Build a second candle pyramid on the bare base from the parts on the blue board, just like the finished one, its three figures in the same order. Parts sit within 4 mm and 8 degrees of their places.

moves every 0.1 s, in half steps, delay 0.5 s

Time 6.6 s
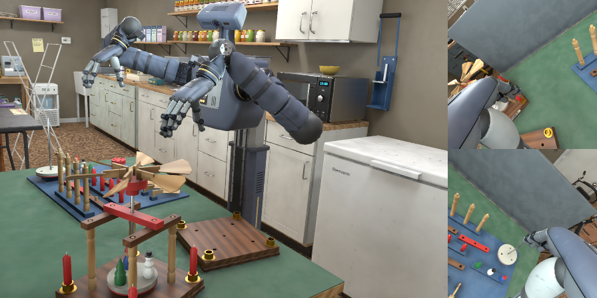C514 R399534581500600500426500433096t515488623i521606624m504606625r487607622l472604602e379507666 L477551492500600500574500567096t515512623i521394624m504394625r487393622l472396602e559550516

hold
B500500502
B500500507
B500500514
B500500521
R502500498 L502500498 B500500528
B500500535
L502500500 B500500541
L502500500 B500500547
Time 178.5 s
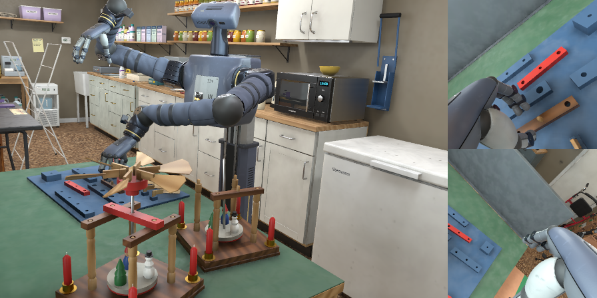C514 R383515603500600500436500424096t515488623i521606624m504606625r487607622l472604602e367506685 L415607548500600500572500569030t515476624i523431626m507431625r490459565l479461559e504544529

Lt500496500i500506500m500505500
Lt500496500m500505500
Lt500500499i500499500m500505500
Lt500496499i500503499m500501500
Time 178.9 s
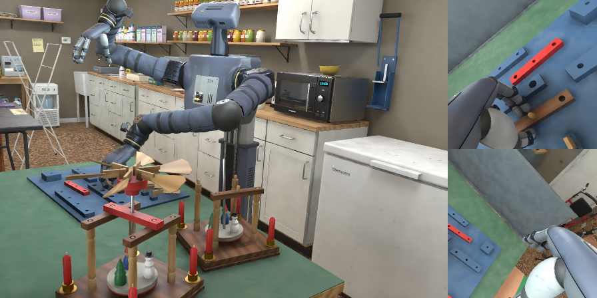C514 R383515603500600500436500424096t515488623i521606624m504606625r487607622l472604602e367506685 L415612548500600500572500570021t515472624i523436626m507435625r490459565l479461559e504547530

Lt501490497i499505498m499503498r500500499l500499499
Lt502484496i499508498m499504498r500500497l501500497
L500498500t502483495m499506497
L500482500i499508497r500500497l501500497
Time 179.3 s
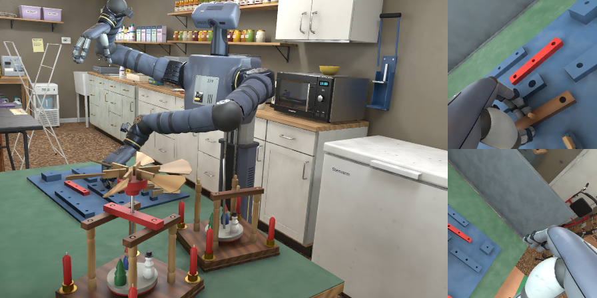C514 R383515603500600500436500424096t515488623i521606624m504606625r487607622l472604602e367506685 L415612548500600500572500570016t515471625i524440626m507440626r490459565l479461559e504547530

L502462498r500500497l501500497e504472493
L510438492500496502500t501486496
L524422483500490500500r500500497l500500498
L546414467500482500500
L566414450500474500500r500499497l500499498e560452478
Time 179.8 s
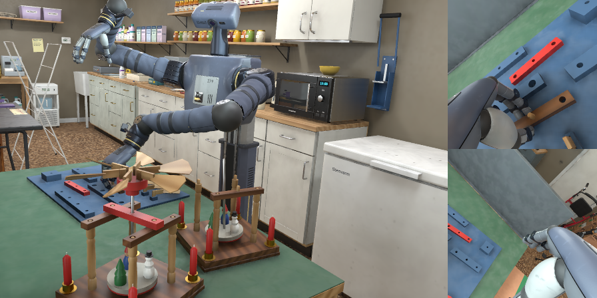C514 R383515603500600500436500424096t515488623i521606624m504606625r487607622l472604602e367506685 L415612549500600500572500570013t515469624i524441626m506440625r490459563l479461557e504546530

L578422441500468500500e570452480
L584428438500464498500e568458486
L587436434500462498500t502485496r499499498l500499499e574468489
L590442433500462500500e579476494
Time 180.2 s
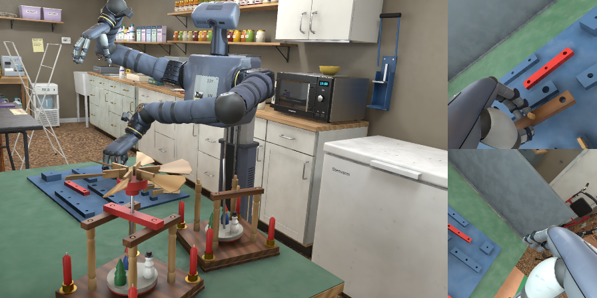C514 R383515603500600500436500424096t515488623i521606624m504606625r487607622l472604602e367506685 L419598546500600500568500573013t515469624i524441625m506440625r490459560l479461554e510538526

Re500500500 L592446431500462500500e578476498
L594450430500462498500r500499499l500499499e575476503
L594450430500460498500e572478507
L592448431500460498500e565482510
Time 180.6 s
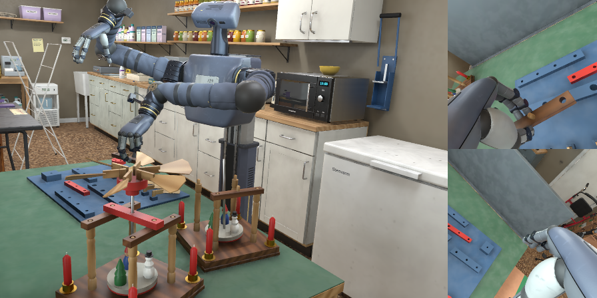C514 R383515603500600500436500424096t515488623i521606624m504606625r487607622l472604602e367506685 L436581532499600500548501588013t514469624i524441625m506440625r490459557l479460552e526529523

L592452431500460498500e561482513
L595458428500460500500
L599470427500458500500
L600484425498458498500
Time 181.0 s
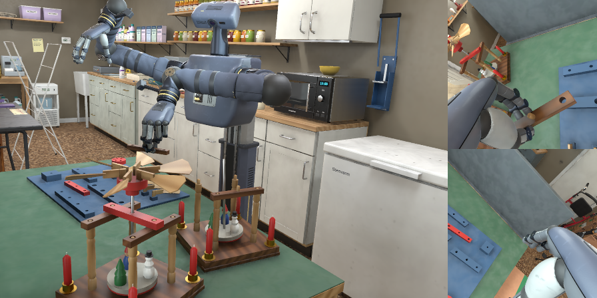C514 R383515603500600500436500424096t515488623i521606624m504606625r487607622l472604602e367506685 L456569517499600500520501598013t515469624i524441625m506440625r490458556l478459551e543524523

L599504427498458498500
L594520430500460500500e545506518
L575540442500468500500
L553552460498478498500
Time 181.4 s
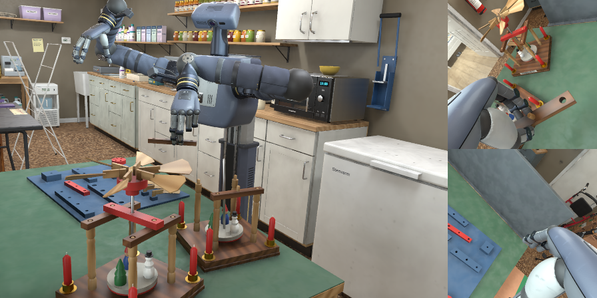C514 R383515603500600500436500424096t515488623i521606624m504606625r487607622l472604602e367507685 L477559501499600500489500599013t515469624i524441625m506440625r490457556l478458551e557522527

L529552479498488498500
L509542494
L500524500500498500500
hold
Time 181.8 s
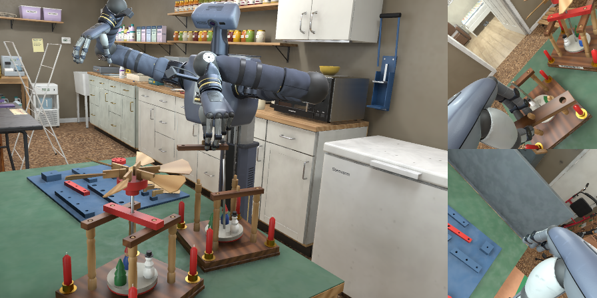C514 R383515603500600500436500424096t515488623i521606624m504606625r487607622l472604602e367506685 L498561485499600500459500591013t515469624i524441625m506440625r490457556l478458551e567524530

hold
hold
L500500500500498502500
L500502498500494502500
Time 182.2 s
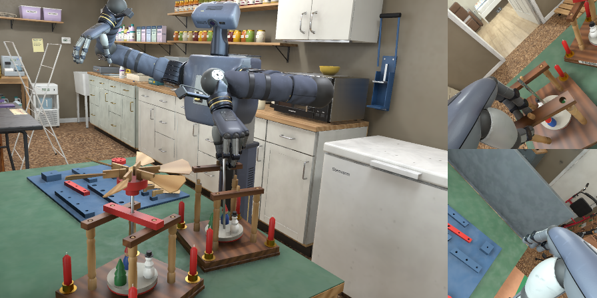C514 R383515603500600500436500424096t515488623i521606624m504606625r487607622l472604602e367506685 L504571481500600500452500588013t515469624i524441625m506440625r490457556l478458551e568526531

L500504498500494502500
L500508500
L500510500
L500510500
L500510500
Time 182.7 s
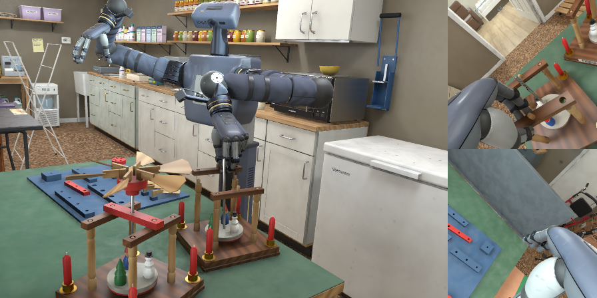C514 R383515603500600500436500424096t515488623i521606624m504606625r487607622l472604602e367506685 L504572481499600500451500587013t515469624i524441625m506440625r490457556l478458551e568527531

L500510502
L500508502
L500508500
L500510500
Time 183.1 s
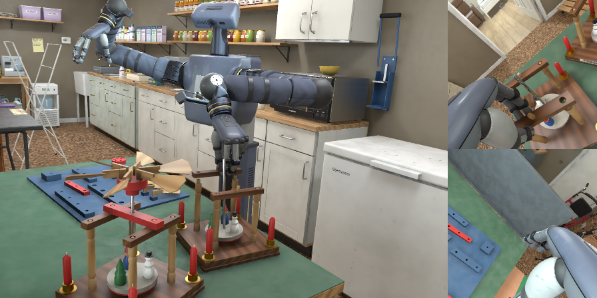C514 R383515603500600500436500424096t515488623i521606624m504606625r487607622l472604602e367506685 L504573481499600499449500586013t515469624i524441625m506440625r490457556l478458551e568527530

L500510500
L500508500
hold
hold
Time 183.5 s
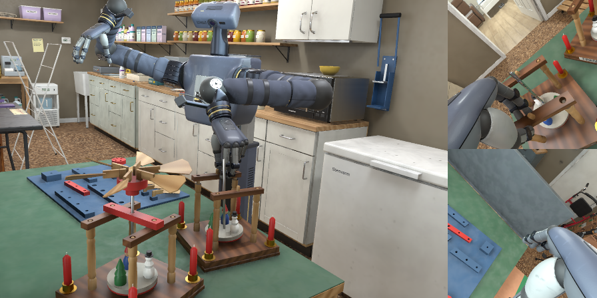C514 R383515603500600500436500424096t515488623i521606624m504606625r487607622l472604602e367506685 L504576481499600499449500586013t515469624i524441625m506440625r490457556l478458551e568528530

Lt502489497i499506498m500505498
Lt500496499i500502499m500502499
Lt500501500i500499500m500499500
Lt500502500i500498500m500498500
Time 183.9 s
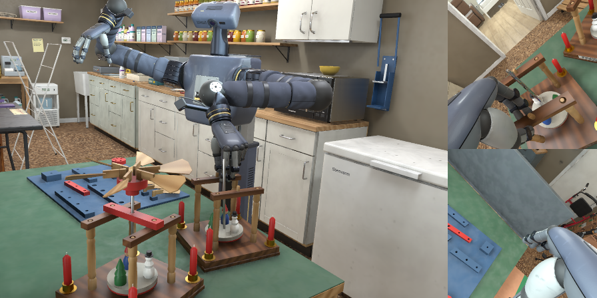C514 R383515603500600500436500424096t515488623i521606624m504606625r487607622l472604602e367506685 L504577481499600499449500586013t515469624i524441625m506440625r490457556l478458551e568528530

Lt500503500i500497500m500496500
Lt500504500i500496500m500496500
Lt500506500i500492500m500493500r500500503l500501504
Lt501503500r500501503l500501503
Lr500502507l501502506
Lr500501503l500501503
L500496500
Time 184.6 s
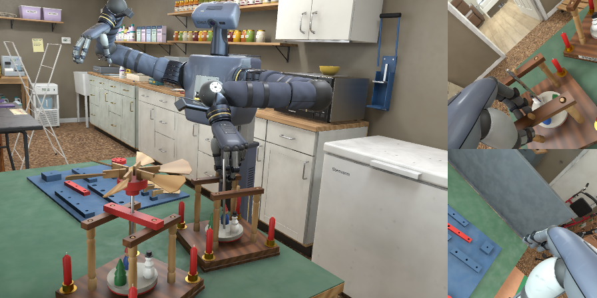C514 R383515603500600500436500424096t515488623i521606624m504606625r487607622l472604602e367506685 L504577481499600499449500586019t514472625i524438625m506437625r490457556l478458551e568528530

L502482500r500500502l500500502
L500464502r500500503
L495448505500502500500r500500502
L486438509500504500500t500501500i500499500m500499500r500500502l501500502
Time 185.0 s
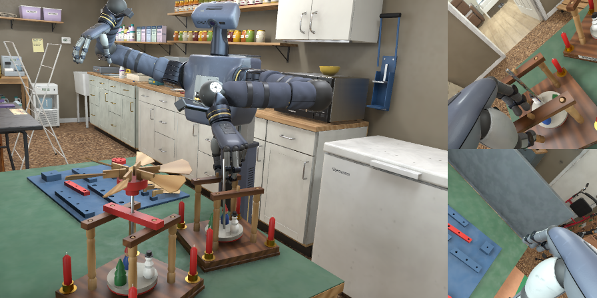C514 R383515603500600500436500424096t515488623i521606624m504606625r487607622l472604602e367506685 L504577481499600499449500586029t515476625i524431625m506431625r490459561l479460555e568528530

L461438520500512500500e479476492
L433446535500520500500t500502500i500498500m500498500
L411460547500526500500r500501501
L395476554500532500500t500502500i500498500m500498500
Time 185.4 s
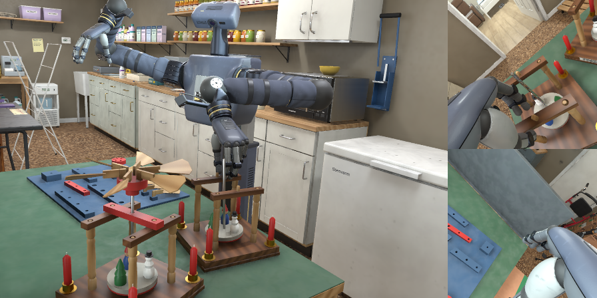C514 R383515603500600500436500424096t515488623i521606624m504606625r487607622l472604602e367506685 L504572481499600499449500586030t515476625i524431625m506431625r490459564l478460558e568527530

L390492555500534500500e430486481
L390506557500534500500
L392516557500532500500
L392526555500532500500
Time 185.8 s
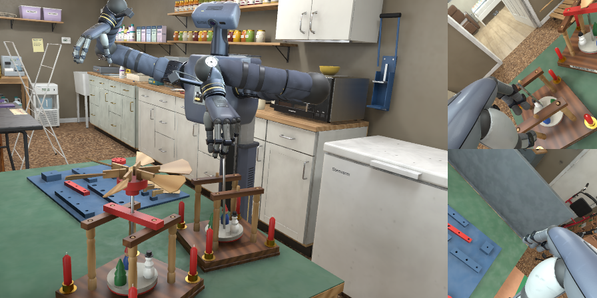C514 R383515603500600500436500424096t515488623i521606624m504606625r487607622l472604602e367506685 L493559487499600499460500591032t515477625i524430625m506430625r490459565l479460559e560522527

L395534554500532500500
L397540554500532500500e425508497
L397540554500532500500e420508502
L395536554500532500500e421512506
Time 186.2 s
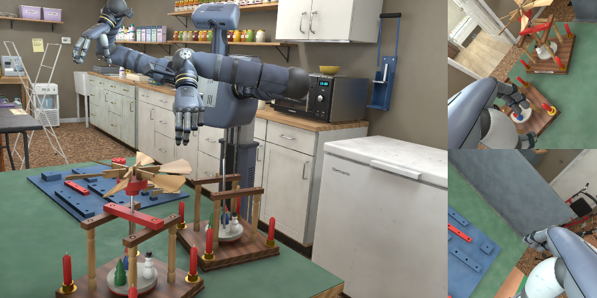C514 R383515603500600500436500424096t515488623i521606624m504606625r487607622l472604602e367507685 L469559500499600499484500599035t515478625i524428625m506428625r490460566l479460559e543521524

L395536554500532500500e418516511
L395534554500532502500e419518516
L395536554500532502500e418520522
L397538554500532500500e419520526
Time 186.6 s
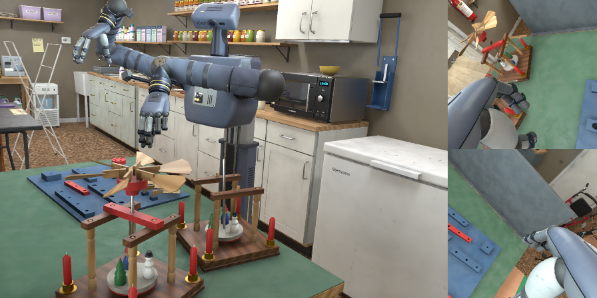C514 R383515603500600500436500424096t515488623i521606624m504606625r487607622l472604602e367506685 L445566512500600500509500600035t515478625i524428625m506428625r490460566l479460559e525523523

L399544552500530500500e424522531
L400550549500530502500e423526537
L404558547500528502500e426532542
L411568545500526502500e436538544
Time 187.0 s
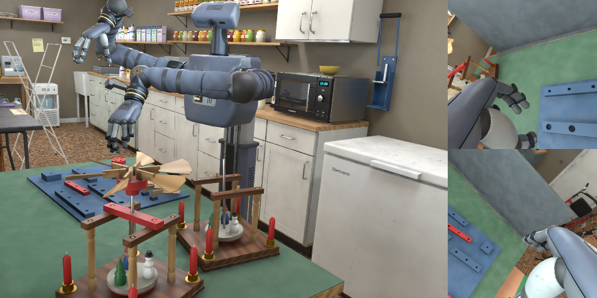C514 R383515603500600500436500424096t515488623i521606624m504606625r487607622l472604602e367506685 L422574524500600500533500594035t515478625i524428625m506428625r490460566l479460559e506527527

L427576536500522502500e446544542
L448576526500516502500e460544537
L473564513500508502500e481534523
L492546500
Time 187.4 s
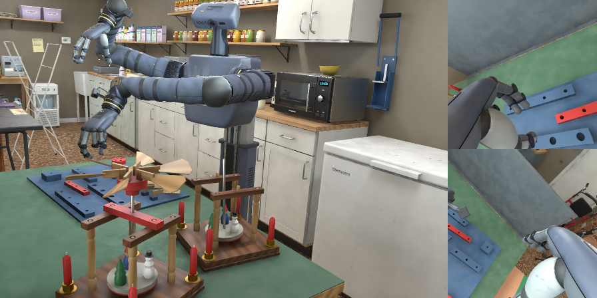C514 R383515603500600500436500424096t515488623i521606624m504606625r487607622l472604602e367506685 L399585536501600500554500584035t515478625i524428625m506428625r490460566l479460559e489532535

L501526496500500502500
hold
hold
hold
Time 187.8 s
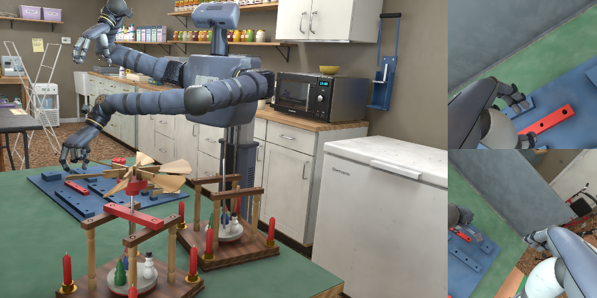C514 R383515603500600500436500424096t515488623i521606624m504606625r487607622l472604602e367506685 L385601544501600500566499575035t515478625i524428625m506428625r490460566l479460559e479541544

L500514500
L502528498
L502532500
L500528500t500495500i500504500m500504500
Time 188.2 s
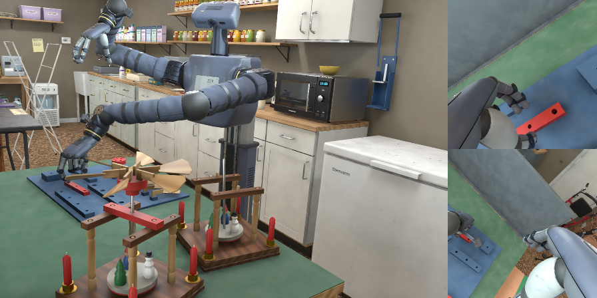C514 R383515603500600500436500424096t515488623i521606624m504606625r487607622l472604602e367506685 L384606544500600500566500575035t515478625i524428625m506428625r490460566l479460559e479543544

L500516500t500494500i500505500m500505500
Lt500494500i500505500
Lt500495500i500505500m500505500
Lt500495500i500505500m500505500
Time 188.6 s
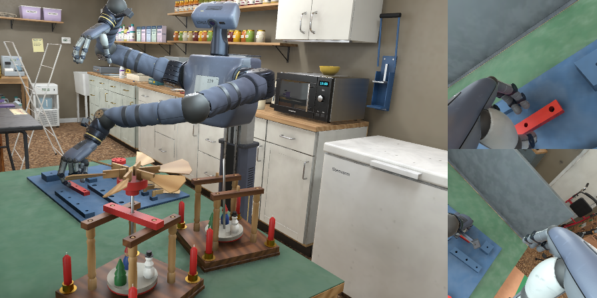C514 R383515603500600500436500424096t515488623i521606624m504606625r487607622l472604602e367506685 L384610544500600500566500575035t515478625i524428625m506428625r490460566l479460559e479546545

L500500500t500496500i500505500m500505500
Lt500495500i500505500m500505500
Lt500499500i499501500m500501500
Lt500493498i499503499m500502499
